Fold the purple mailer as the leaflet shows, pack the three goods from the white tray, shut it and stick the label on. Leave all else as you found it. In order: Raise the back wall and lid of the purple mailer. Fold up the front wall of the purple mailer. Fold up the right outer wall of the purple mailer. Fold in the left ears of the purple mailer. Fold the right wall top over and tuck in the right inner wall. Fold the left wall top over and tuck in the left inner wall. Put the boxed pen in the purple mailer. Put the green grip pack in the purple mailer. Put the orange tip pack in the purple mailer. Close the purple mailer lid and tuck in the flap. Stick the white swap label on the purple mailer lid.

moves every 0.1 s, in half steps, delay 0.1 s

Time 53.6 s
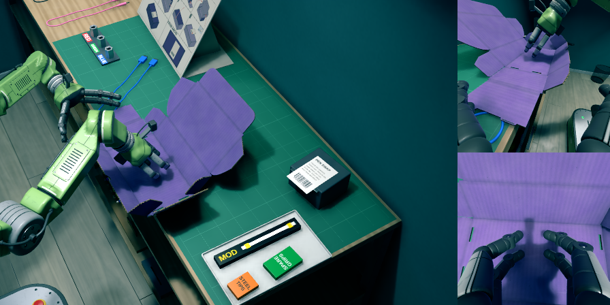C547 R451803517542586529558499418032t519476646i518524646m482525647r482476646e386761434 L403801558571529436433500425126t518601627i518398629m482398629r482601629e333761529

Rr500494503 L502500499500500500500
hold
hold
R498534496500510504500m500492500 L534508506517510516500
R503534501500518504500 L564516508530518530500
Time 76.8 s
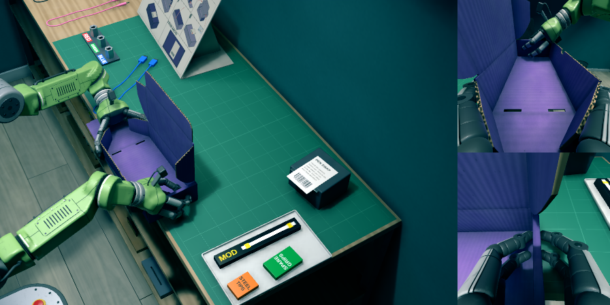C547 R470802486563565542554501416007t518493645i518516645m482515645r482487644e372764409 L432800534550529418415500448126t518590636i518417641m482422643r482585639e353756531

Rt500504499i500497499m500497499r500500501 Lt500501500i500502501m500501501r500499501
Rr500501500 Lt500501499
Rm500497500r500501500 Lt500501499i500499500m500501500r500499500
Lm500501500r501500500
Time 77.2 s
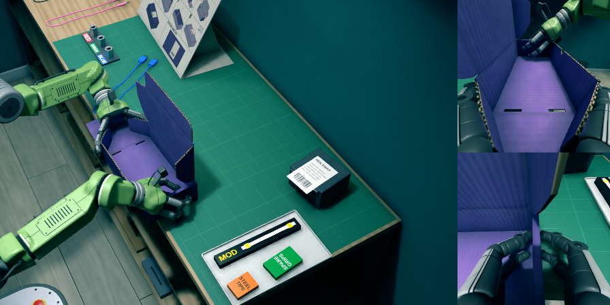C547 R470802486563566541554501416006t518493646i518515645m482515645r482486645e372764410 L432800534550529419415500448126t518590636i518416641m482421643r482586639e353756531

Li500501500m500501500
Li500501500m500499500
Rm500498499 Lt500501499i500500499r500501499
Lt500502499i500498499m500498499r500502498
Lt500503498i500498499m500498499r500503498
Lt500505496i500494495m500494495r500505496
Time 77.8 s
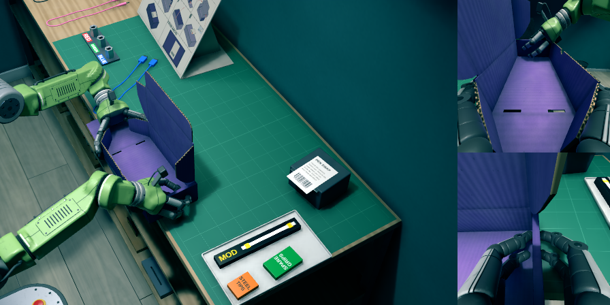C547 R470802486563566541554501416006t519493646i518515645m482515645r482486645e372764410 L432800534550529418415500448126t518592634i518414639m482418642r482587638e353756531

Li500493494m500490492r500504497
Li500493495r500503498
Li500497498m500493495
L501500502t500498502i500498499
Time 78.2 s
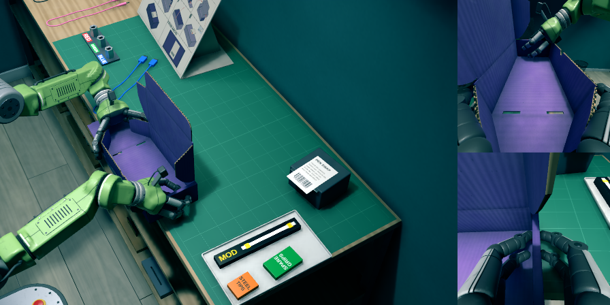C547 R470802486563566541554501416006t519493646i518515645m482515645r482486645e372764410 L432800534550529418415500448126t518597631i518408635m482409635r482592635e353756530

L489500514t500497502i500504502m500503502r500496502
L476500528500498500500t500495503i500507504m500506504r500493504
L468500534i500506504
L468500534500496500500t500498502i500503502r500497502
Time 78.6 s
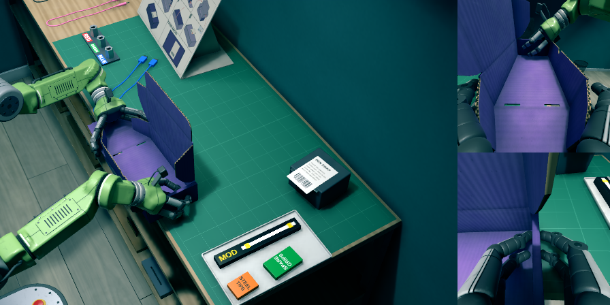C547 R470802486563566541554501416006t519493646i518515645m482516645r482486645e372764410 L429800538551529419415500447126t518593633i518413637m482412637r482587637e352756532

L468500536t500501501i500494497m500495497r500506497
L471502532t500501500m500494496
L482500522
hold
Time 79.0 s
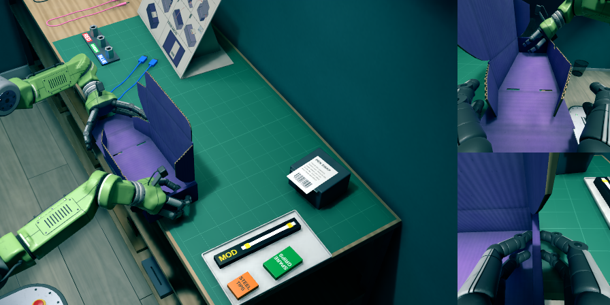C547 R470802486563566541554501416006t519493646i518515645m482516645r482486645e372764410 L422801545552529420416500446126t518593634i518409635m482409635r482591635e350755535

hold
hold
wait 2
L505500497
hold
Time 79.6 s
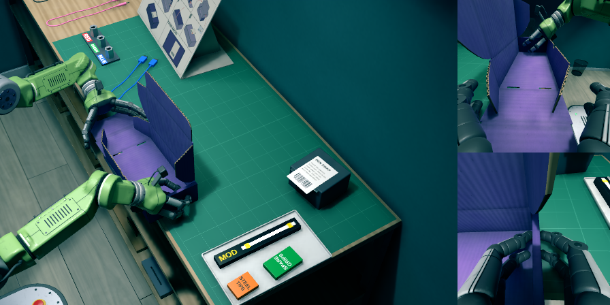C547 R470802486563566541554501416006t519493646i518515645m482516645r482486645e372764410 L422801545552529420416500446126t518593634i518408635m482408634r482592635e350754536

hold
hold
R499522494t500505498i500496499m500496499r500502499 L502500499t500496504i500504503m500505504r500496503
R499520494t500509496i500490496m500489496r500508497 Lt500490508i500509507m500510508r500491507
R500516496t500512494i500485494m500485494r500512495 Lt500487509i500512508m500512508r500488508
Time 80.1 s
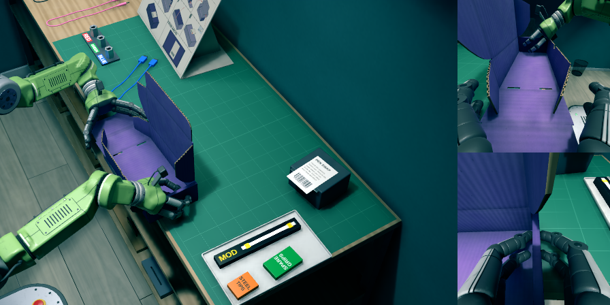C547 R470802486563566541554501416005t519493646i518515645m482515645r482489644e372764410 L422801545552529420416500446126t518588638i518411638m482412638r482589638e350754536

R500514496m500485494 Lt500486508i500514508m500513508r500486508
Rt500513494i500485494m500485494 Lt500489505i500514506m500513506r500486506
Lt500492503i500512504m500511504r500488504
Lt500495501i500497499m500510502r500491502
